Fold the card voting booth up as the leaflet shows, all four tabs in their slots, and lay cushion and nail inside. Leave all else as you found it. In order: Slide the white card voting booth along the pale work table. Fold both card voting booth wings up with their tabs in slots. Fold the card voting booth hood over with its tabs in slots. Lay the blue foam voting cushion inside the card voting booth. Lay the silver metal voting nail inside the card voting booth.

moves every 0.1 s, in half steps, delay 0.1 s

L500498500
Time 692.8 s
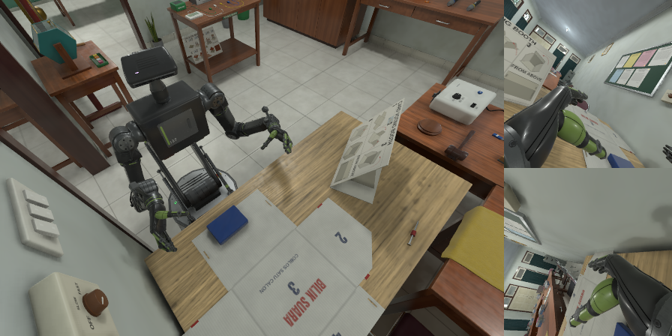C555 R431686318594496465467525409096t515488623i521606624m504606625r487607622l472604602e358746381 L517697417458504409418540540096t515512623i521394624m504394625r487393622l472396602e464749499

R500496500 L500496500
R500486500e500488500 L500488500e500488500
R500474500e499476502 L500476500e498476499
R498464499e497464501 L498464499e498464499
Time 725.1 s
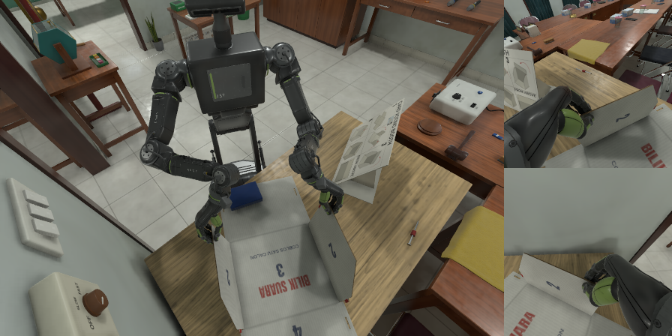C555 R462687312523587458405512472000t517548620i521559625m504559624r488558622l472558609e411656377 L557687332498587451402489485000t518453620i520441625m505442624r487442622l473443609e552675417

R469500446 L466502447e466468462
R467500445 L465502445e464462461
R473500454t502527483i499475489r500497499 L471504453
R483498467 L481506467l499500500
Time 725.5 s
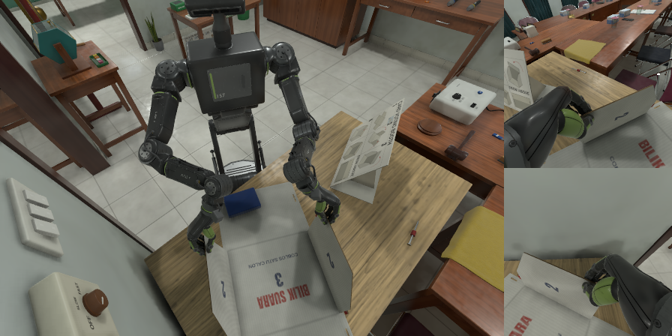C555 R455688300524588458405512472000t518548620i521560625m504558624r488557622l472558609e411653377 L551686321498588452402489485000t517453620i520441625m505442624r487442622l472443610e545668409

R499498489498500499500 L494508487497500501500
R512500510494500498500 L501510504495500503500
R516500530487500496500 L495510522487498500500
R513498546483500495500 L480508538482498498500t502470480m500513493l501500500
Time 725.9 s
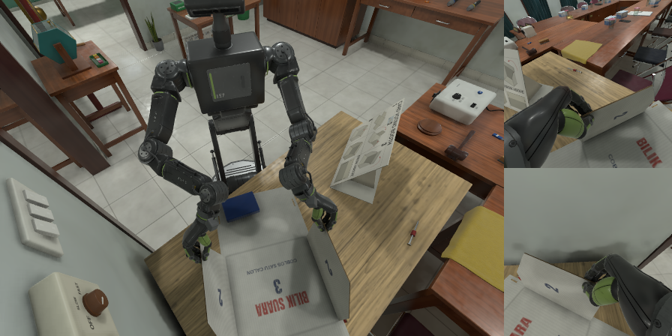C555 R455687299525585453405512471000t518548620i521559625m504558624r487557622l472558609e409654377 L549686319499585447402489485000t518453620i520442625m505442624r487442622l472443610e545670410

R511500564479500493500e461528517 L464508554478500497500
R511506577477500493500e460532521 L458512564478500497500
R507512588483500495500e464534522 L459518575482500498500
R502520593490500497500e465534524 L463526583489498501500
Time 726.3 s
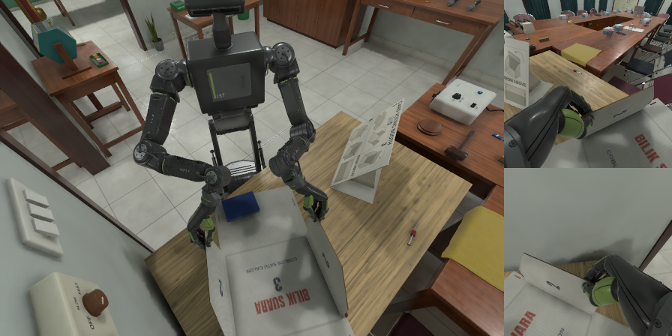C555 R457686311527575440405510470000t518547620i521559625m504559624r487558622l472558609e401660381 L542685330501576435401491488000t517454620i520442625m505442624r487441622l472442610e547682421

R494530592e467532525 L473534586497498503500r501506498l500503499
R487540588503498499500e466530527 L479542586
R484550583i498476488m500488493l501497499 L484552583
R483556579 L485560579t504470481i499521490m499510496r500508497l501501500e513538565
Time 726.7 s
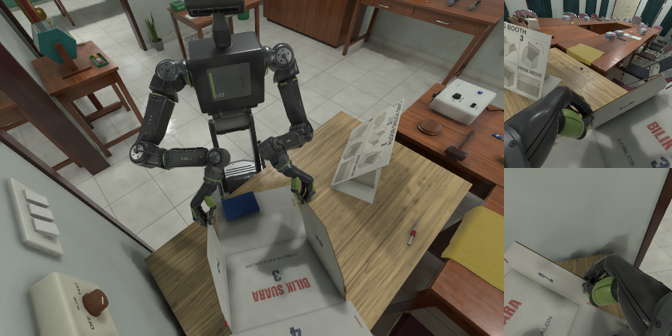C555 R454691333528572437406509469000t517547620i522558625m504559624r487559623l472558609e393666387 L535690351502572431401490487000t516455620i520443624m505442624r488442623l472445609e548691433

R483564572e475544540 L489568572e503540575
R483570566t502529481i497478490l501498500e480562557 L493576567e477550591
R483572560e481572572 L495576561e466548598
R482572555503502499500t504531480i497479490e483570579 L494576559t502467479i493518491r501506498e466540598
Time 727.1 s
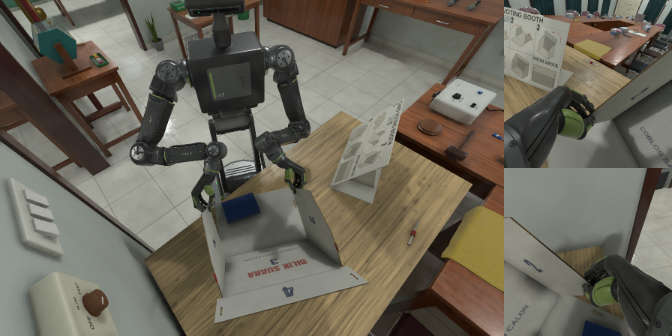C555 R450704348528573438406510468000t516545621i523557624m504558623r487559623l473556609e388678398 L534704366502573432401490487000t519457621i527445624m504444624r487445622l473445609e546700451

R484572550e487562580 L494578553502502501500e480526588
R487568542503500499500e489550574 L494576544e496514570
R492556533e493538561 L496564532i493518492r501503499
R495542522e500528546 L497548522
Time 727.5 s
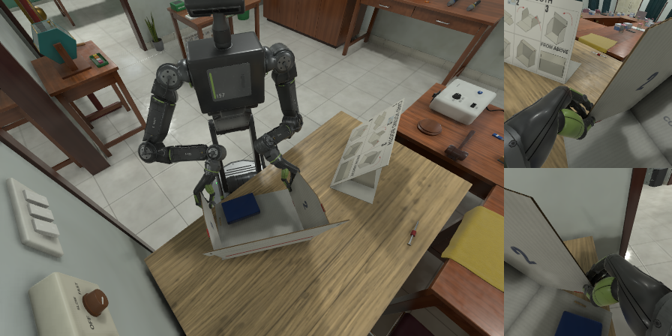C555 R447718356528573438406510469000t513545621i520556624m504558623r487560623l473556609e386690414 L532717374502573431401490487000t518457621i527445623m504444623r488447621l473445609e544704466

R499522510t508532479i500480491l500501500e502514526 L498528514i494519491r500499500
Lt504465478i496522490m501510495r500503499l500502499
R499498502
hold
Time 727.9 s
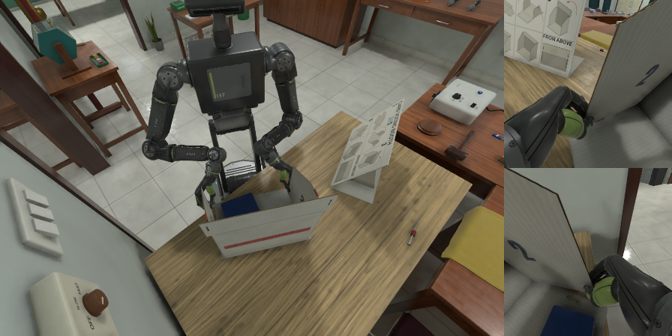C555 R447722358528573438406510469000t512545621i516556624m503558623r487559623l473556609e386691417 L532722376502573432401490487000t517456621i520443624m504443624r487446621l473446609e544704469

Rl500499500
hold
Rt510532478r500496499
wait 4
R501498503503500499500t511533478r501495499l500501500
hold
Rr501496499
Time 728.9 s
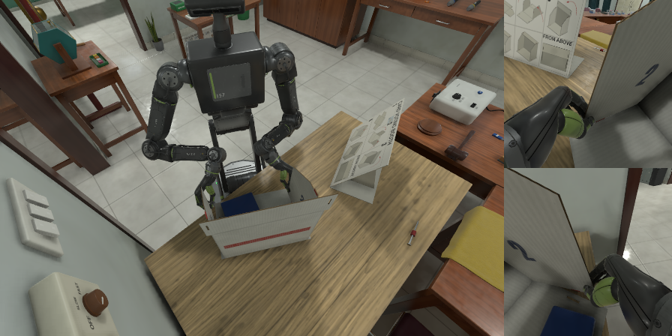C555 R446722358529574439406511469000t513545621i517556624m504558623r486559624l473556609e386691417 L532722376502573432401490487000t517456621i520443624m505443624r487447622l473447608e544704469

Rr500499500l500499500
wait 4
Rt512534477r500499500l499501500
hold
hold
hold
Lt503466478i500523489m500511495r500502500
hold
hold
Lt504466478r500501500
hold
R506496502 L504502501r500499500
R515498505 L511502504
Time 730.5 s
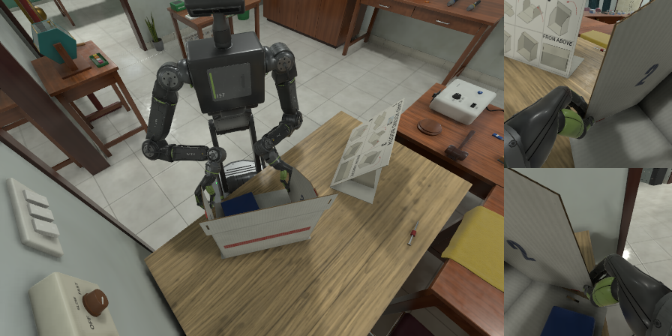C555 R447722358529574439406511469000t513545621i517556624m504558623r486560624l472556609e386692417 L532722376502573432401490487000t516456621i520444624m504443624r487447622l473447608e544704469

R523498505t513534476r500500499e527518509 L517502505
R525498506e529522514 L519502506r501503499
R523498507e525516512 L517500505
R515498505t511533478i503481491m501490495r502490496e517512512 L510500503
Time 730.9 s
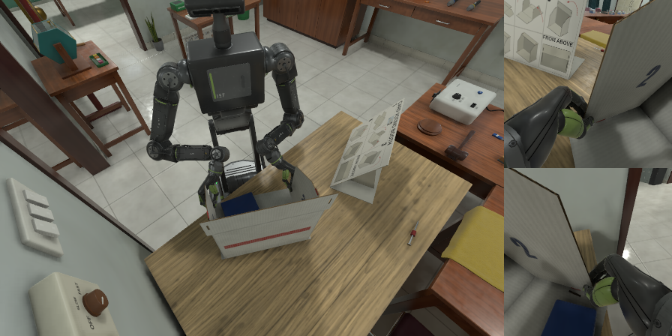C555 R451722359529574439406511469000t514545621i517557624m504558623r486560623l472556609e392695419 L535722377501573432401490487000t516456621i520444624m504443625r487446622l473447608e546704470

Re510508509 L505502504
Rt511533477i503480491r502493497
Rt511534477r501497499
hold
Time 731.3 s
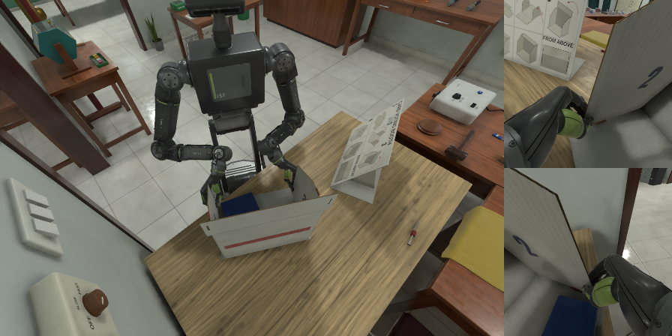C555 R452722359528574439406511469000t515545621i518557624m504558623r487556622l472556609e393696421 L536722377501573432401490487000t516456621i520444624m504443625r487446622l473447608e547704470

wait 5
Rt511534476i501481492m500490495r500498500
hold
Ri502480491r500498500
Ri503479490m501491495r499500500 Lt504466478m501512493r500502499
Ri502480491r500502500
R502498501t507534477i498485493m501492496r501499499
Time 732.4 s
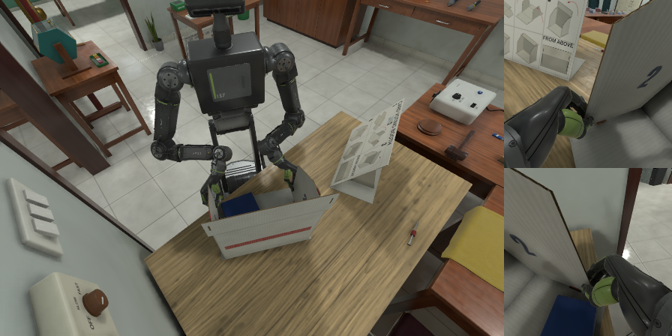C555 R452722359528574439406511469000t518545621i519557624m503558623r487557622l472556609e393696421 L536722377501573432401490487000t516456621i520444624m503443624r487446622l473447608e547704471

R506498502i498484493r501497498
R523498507i501481492r501494498e525512512
R535498509t508533477i499482493m501491496r500496498e543520522 L502502501
R529498507e536518520 Lr500501500
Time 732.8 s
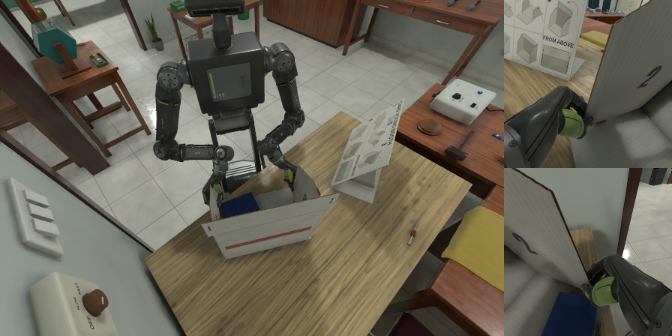C555 R457723360528574439406511469000t519545621i523558625m503558623r487554621l472556609e398699423 L536722377501573432401490487000t516456621i520444624m503443624r487446622l473447608e547704471

R515498505t507534476i497483493m501491496r500498500e519512514
Rt505533477m501492497r501497499
hold
Ri498481492r500501500 Lt504466478r500500501
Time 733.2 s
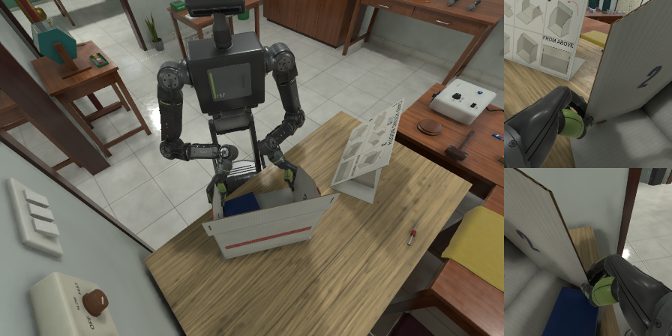C555 R458723361528574439406511469000t518545621i521558625m503558623r488551620l472556609e401700425 L536722377501573432401490487000t516456621i520444624m503443624r486446622l473447608e547704471

Rr500501500
hold
Lr500497501
Ri500480491m501491495
hold
Rt506533477i499481492m501492496r500498500 Lm501512494r500502499
Ri496484494
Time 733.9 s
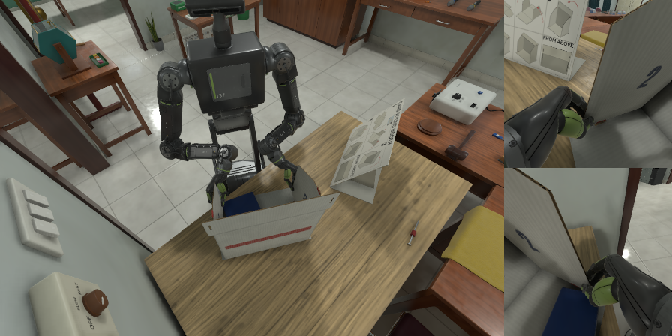C555 R458723361528574439406511469000t520545621i525558625m504557623r488551620l472556609e400700425 L537722377501573432401490487000t515456621i520444624m503443624r486443624l473447608e547704471

hold
Ri496483493r500503501
Ri498481492r499505501
hold
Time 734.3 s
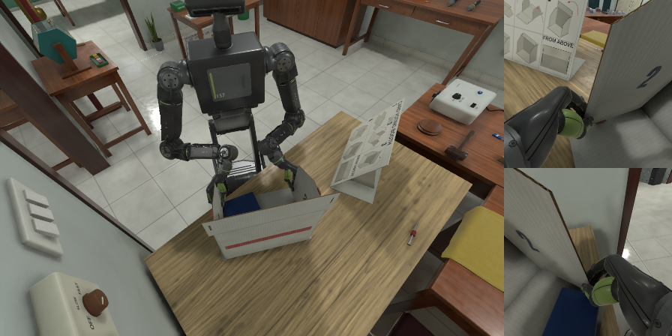C555 R458723361528574439406511469000t518546621i521559625m503558623r488551620l472556609e400700425 L537722377501573432401490487000t515456621i520444624m502443624r486444623l473447608e547704471

Ri499480491m501491496r500500501
Rt505533477i498481492r501497499
Rt505533476r500498500
Rr500502501
Rt505533477r499500500
R508498502t505533476r500503501 L501502503
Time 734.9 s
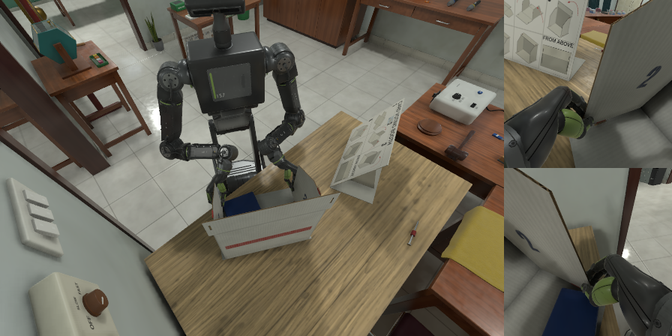C555 R458723361528574439406511469000t519546621i522558625m504558623r488552621l472556609e400700425 L537722377501573432401490487000t515456621i520444624m502443624r486444623l473447608e547704471

R513498504e518508510
R513498504t505533477r501500500e518510516
Re513508517
R504498501
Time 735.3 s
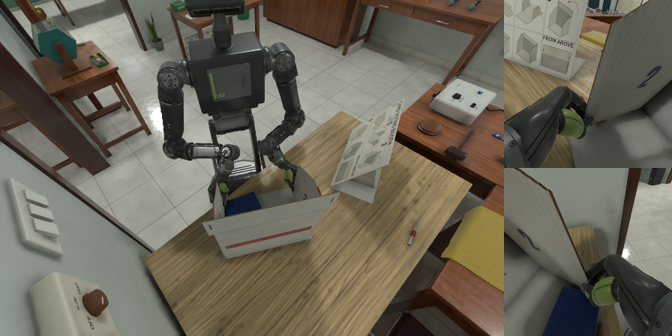C555 R461723361528574439405511469000t519546621i522559625m504558623r488553621l472556609e404702427 L537722377501573432401490487000t515456621i520444624m502443624r486444623l473447608e547704471

R501498503498500499500
hold
Rt504534476r499500500
hold
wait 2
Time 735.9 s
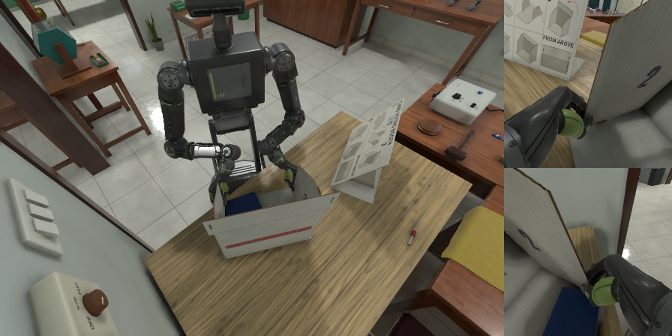C555 R461723361528574438405510469000t519546621i522559625m504558623r487553621l472556609e404702428 L537722377501573432401490487000t515456621i520444625m502443624r486444623l473447608e547704471

hold
Lt503467479i500522490
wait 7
R510498503
R516496503e518506510 L502500501
R513496504t503533476m501492497e518508516
Re512506516
R504498501 L501502503
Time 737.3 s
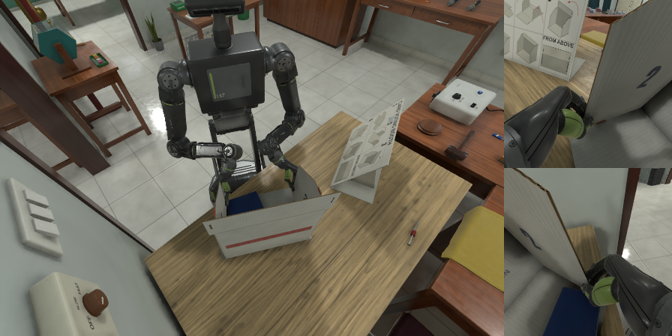C555 R463723362528574438405510469000t519546621i522559625m504558623r487553621l472556609e408703430 L537722377501573432401490487000t515456621i520444625m502443624r486444623l473447608e547704471

hold
hold
hold
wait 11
R507500504 L502502501
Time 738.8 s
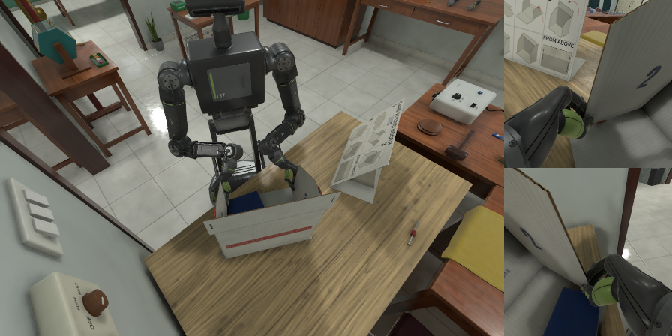C555 R463723362528574438405510469000t519545621i522559625m504558623r487553621l472556609e408703431 L537722378501573432401490487000t515456621i520444625m502443624r486444623l473447608e547704471

R515500505 L504504501
R515500505
hold
hold
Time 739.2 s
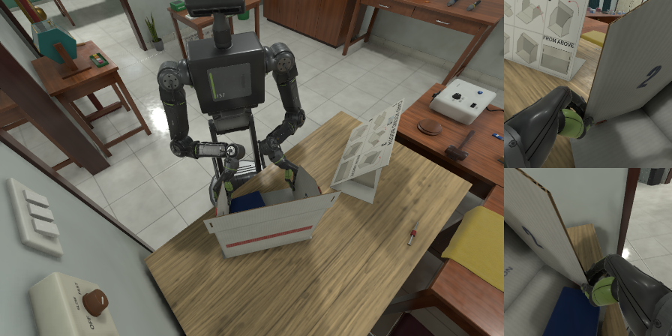C555 R466723362528574438405510470000t519545621i522559625m504558623r487553621l472556609e410704431 L538722378501573432401490487000t515456621i520444625m502443624r486444623l473447608e547704471

hold
hold
hold
hold
hold
Rt502534475i498480491m500493497
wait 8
R511498504
R519498506
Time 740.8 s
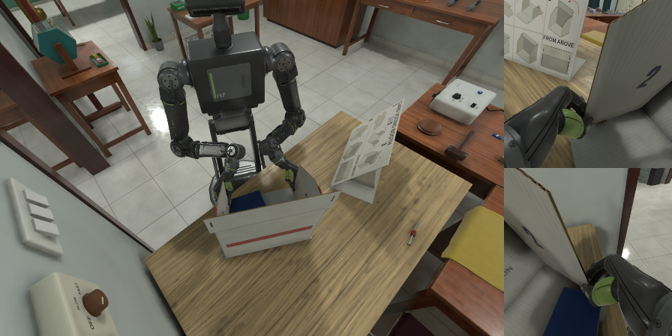C555 R466723362528574438405510470000t518546621i523559625m504558623r487553621l472556609e411704431 L537722378501573432401490487000t515456621i520444625m502443624r486444623l473447608e547704471

R517498505501498498500 L502502501m502511494r500503499
R511498504
hold
Lt504467480r500499500
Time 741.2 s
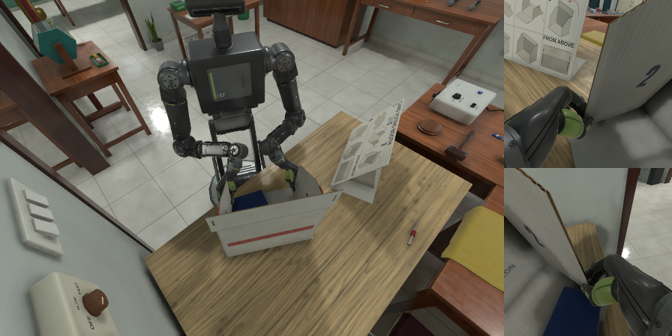C555 R469723363528574438405510470000t519545621i523559625m504558623r487553621l472556609e413704431 L538722378502573432401490487000t515456621i520444625m503443624r486444623l473447608e548704471

hold
hold
Lt503467479r503508497
hold
hold
L500500500r501504498
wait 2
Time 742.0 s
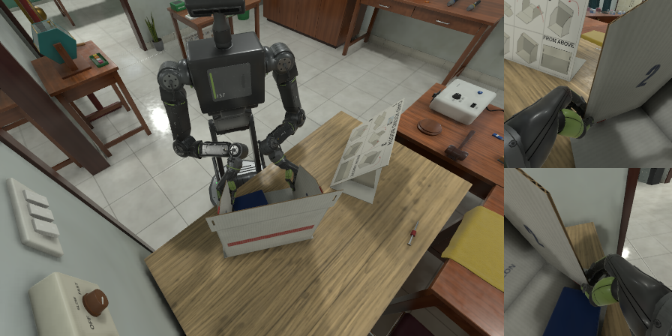C555 R469723363528574438405511470000t519545621i523559625m504558623r487553621l472556609e413704431 L538722378501573432401490487000t515456621i520444625m503443624r487446622l473447608e548704471

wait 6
R508514502 L508518502
R513530504 L515534505t504467479m502512494r500503499
R513524504 L515530505
R513518504 L510532503t505466478m501510495r501507497
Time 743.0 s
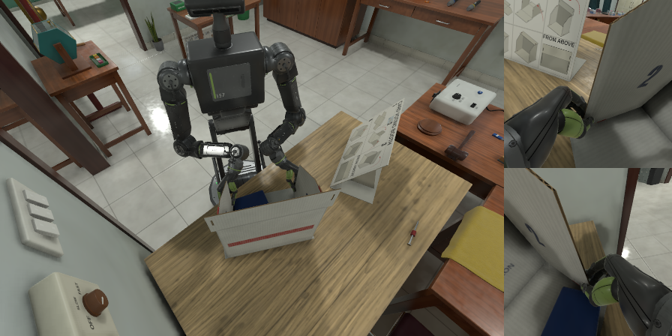C555 R469726363528573437405510470000t519546620i523560625m504558623r487553621l472556609e414704432 L540724378502572430401490488000t517456622i520444625m504443624r487446622l473447608e549703473

Rt502530481i496475489m501489496r501496498l501498500
hold
hold
hold
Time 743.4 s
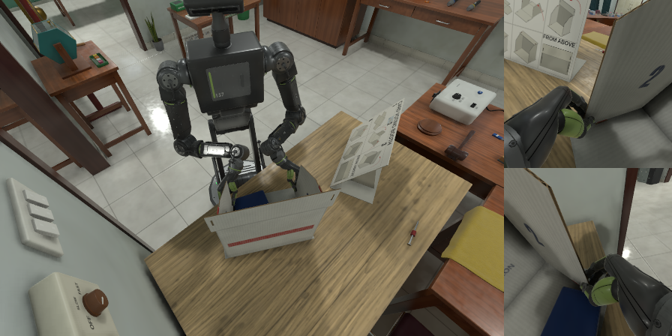C555 R469726363527573437405510470000t521546621i524560625m505558624r488549619l473555609e414704432 L540724378502572430401491488000t518456622i520444625m504444624r487446622l473447608e549703473

hold
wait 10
R512504502 L502516501
R516496503 L502506501
R530492505t501531480l500499500e517498493 L500504500
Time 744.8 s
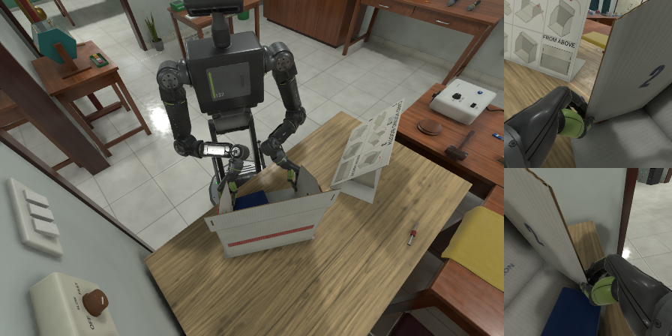C555 R470726364528574438405510470000t520546621i524560625m505558624r488549619l473554609e415704432 L540724378502573431401491488000t517456622i520444625m504443624r487446622l473447608e549703473

R539492508e526498491 L496504499
R527496507t502533479i496476490
Li500523488m501510495r501505498
R504500501 L497508501
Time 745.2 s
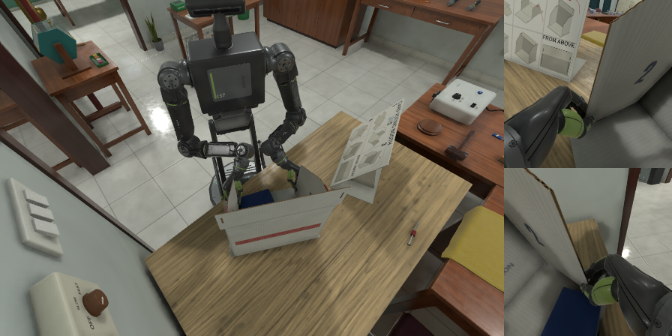C555 R476725365528574438405510470000t520545622i523559625m505557624r488549619l473553609e419704431 L540723378502573432401490487000t517456622i520444625m504444624r488448622l473447608e548703473

R502502501 L497510501
R502504501 L497512501
R502506501 L499516502
R502510501 L499518502e504498501
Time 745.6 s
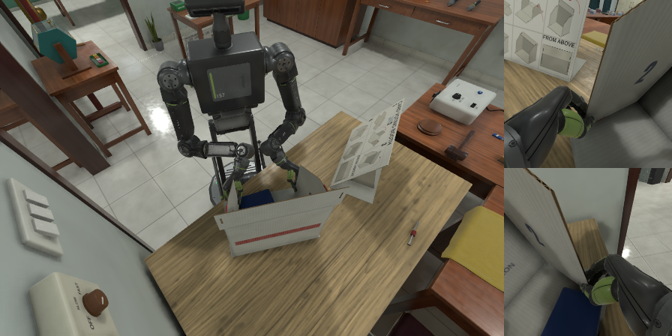C555 R475725365528573438405510469000t520545622i522559625m505557624r488549619l473553609e419704431 L540724378502573431401491487000t517456622i520444625m504444624r488448622l473447608e548703473

R502512501 L499522502e504498501
R502514501 Le501500503
hold
hold
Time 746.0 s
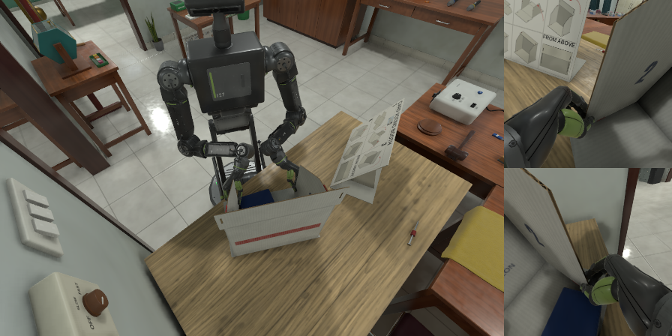C555 R475726365528573437405510469000t520545622i522559625m504557624r488549619l472554609e419704431 L540724378502572431401491487000t518456622i520444624m504444624r488448621l473447608e549703473

Rt502534477m500491496l499501500
hold
hold
R502512501
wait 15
Ri497477490m500492497
hold
R502510501
R502502501 L499510502
R502492501 L499500502
R497482501 L501492503
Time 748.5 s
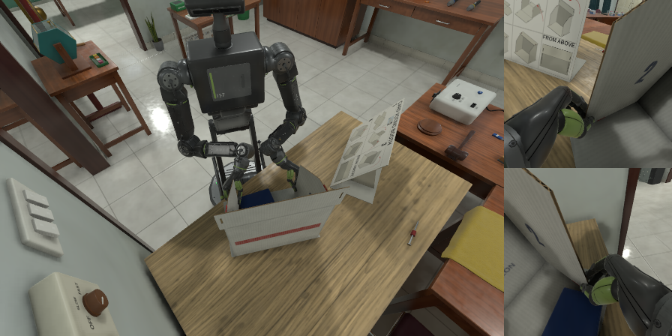C555 R476725365528574438405510469000t519545622i522559625m504557624r488549619l472554609e419704431 L540724378502573432401490487000t517456622i520444624m504444624r488448622l473447608e549703473

R492478499 L503486503
R478484497 L511488506
R463492497 L517494505
R456498494e458498501 L521498507
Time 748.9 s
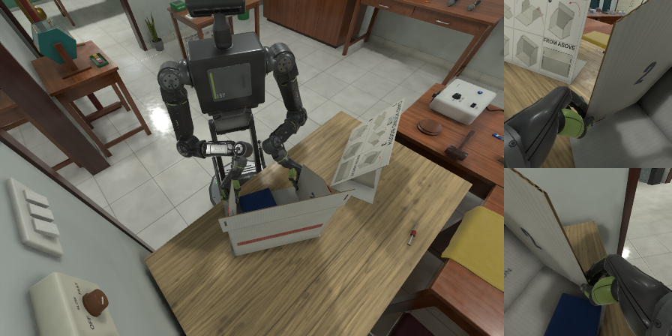C555 R470722364528574439406511469000t519545622i522558625m504557624r488549619l472554609e415704431 L543722379501573432401490487000t517456622i519444624m504444624r488448622l473447608e550703473

R456500494e458496501 L523500507
R462500494e468498509 L521502507
R472500497e479500514 L515500505t505466479i500522490r501506497
R484500499e488502511 L510500503
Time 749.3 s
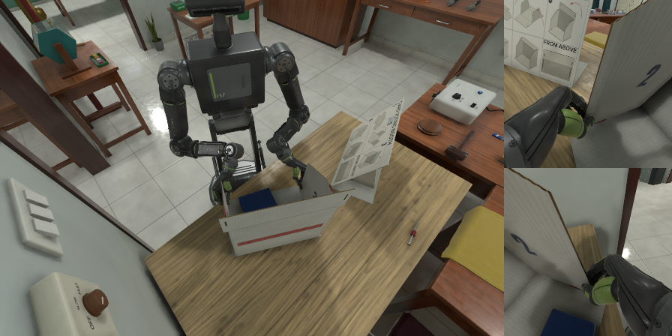C555 R463722362529574439406511469000t518545621i522558625m504559625r488549619l472554609e408704432 L547722380501574432401490488000t517456622i520444625m504444624r488447622l473447608e554702476

hold
Rt506534476i498479490m501489495
hold
hold
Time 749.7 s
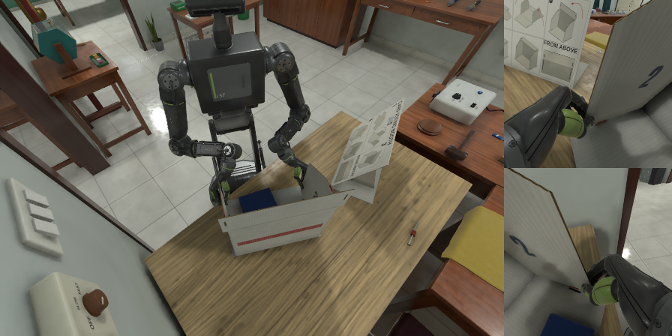C555 R462723362529574439406511469000t516546621i517558625m504559625r488549619l472554609e408704433 L547722380501573432401490488000t517456622i521444625m504444624r488447622l473447608e554702476

Rt508534477i503477490m500489495
hold
R500502500
hold
